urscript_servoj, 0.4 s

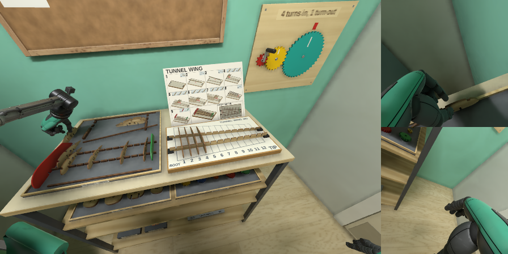R joints 84 111 -125 122 -164 17 -117, 301 -432 711, 0 0 -100, 100 0 0, 96, tips 15 -12 123, 21 106 124, 4 106 125, -13 107 122, -28 104 102. L joints 114 76 -121 63 56 -80 120, 443 748 902, 17 20 -96, 52 -85 -9, 4, tips 15 -33 124, 15 -61 125, 7 -43 74, -10 -40 66, -21 -39 59. Torso joints 220. Base. Head 15 30. Camera 155 24 1281, 74 23 -63, 26 -96 -4
servoj([1.4636, 1.9330, -2.1833, 2.1354, -2.8681, 0.2929, -2.0405]) # right
rq_move(0) # right
set_thumb([0.015, -0.012, 0.123]) # right
set_index([0.021, 0.106, 0.124]) # right
set_middle([0.004, 0.106, 0.125]) # right
set_ring([-0.013, 0.107, 0.122]) # right
set_little([-0.028, 0.104, 0.102]) # right
servoj([1.9861, 1.3243, -2.1153, 1.0922, 0.9793, -1.4017, 2.0916]) # left
rq_move(244) # left
set_thumb([0.015, -0.033, 0.124]) # left
set_index([0.015, -0.061, 0.125]) # left
set_middle([0.007, -0.043, 0.074]) # left
set_ring([-0.010, -0.040, 0.066]) # left
set_little([-0.021, -0.039, 0.059]) # left
set_torso([0.220])
set_base([0.000, 0.000, 0.0000])
set_head([0.2697, 0.5312])

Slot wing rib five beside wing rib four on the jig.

servoj([1.9521, 1.3128, -2.1171, 1.0770, 0.9923, -1.3764, 2.1065]) # left
set_thumb([0.015, -0.034, 0.124]) # left
set_base([0.000, 0.000, 0.0001])
